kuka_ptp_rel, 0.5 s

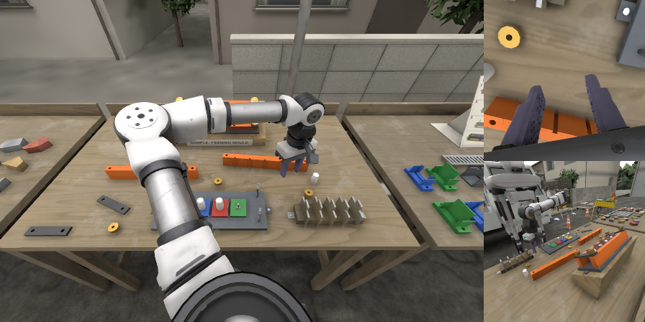R joints -36 106 90 111 75 85 81, 669 -158 109, -1 1 -100, -42 91 1, 42. Torso joints 599. Base. Head 0 45. Camera 251 0 573, 71 0 -71, 0 -100 0

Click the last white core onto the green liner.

PTP_REL {A1 17.09, A2 -2.26, A3 4.21, A4 -14.69, A5 1.75, A6 -0.01, A7 -1.98}
